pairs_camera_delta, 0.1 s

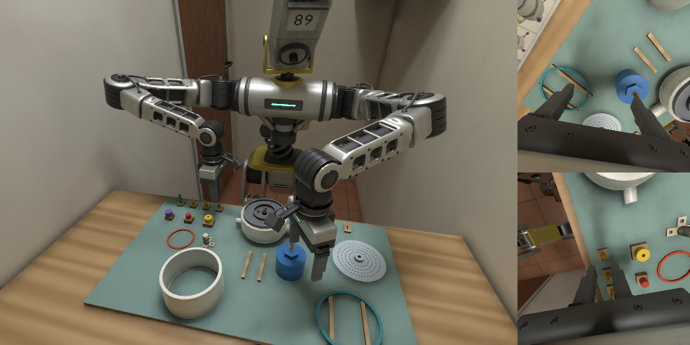R -135 69 843, -1 85 53, -20 52 -83, 23. L 96 173 557, -1 85 53, -31 -51 80, 92. Base. Camera 583, 1 -85 -53

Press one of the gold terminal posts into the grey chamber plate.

R: position x=+0 y=+0 z=+0 | L: position x=+0 y=+0 z=+0 rotation rx=-0.1 ry=+0.1 rz=+0.0 | base forward=+0 left=+0 turn_left=+0.0
